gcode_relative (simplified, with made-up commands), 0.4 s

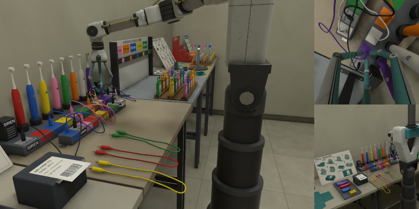R 668 -432 79, 0 0 -100, 100 -1 0, 20, tips 0 -17 199, 14 9 200, -14 8 200. Base. Camera 45 644 391, 28 -91 -31, -96 -29 -1

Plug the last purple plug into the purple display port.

G91 G1 X0.2 Y-0.5 Z0.6 A0.0 B0.0 C0.0 S8.9
M100 (thumb) 0.0 3.7 0.3
M100 (index) -5.6 -3.5 0.0
M100 (middle) 5.2 -3.2 0.5
